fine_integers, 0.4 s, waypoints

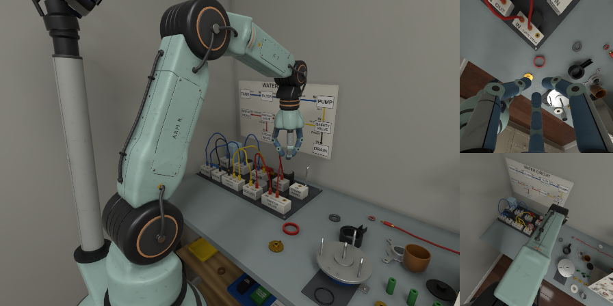R 477 16 281, 0 -1 -100, 20 -98 1, 21, tips 0 -18 147, 16 10 147, -16 9 146. Base. Camera -151 -406 590, 61 69 -38, 73 -68 -5
47733,1638,28086,31202,3175,33,2107,0,-1842,14674,1593,954,14664,-1609,936,14639,0,0,0

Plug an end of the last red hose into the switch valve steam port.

47753,1628,28054,31208,3175,33,2157,0,-1861,14680,1567,953,14653,-1635,964,14653,102,-6647,-7
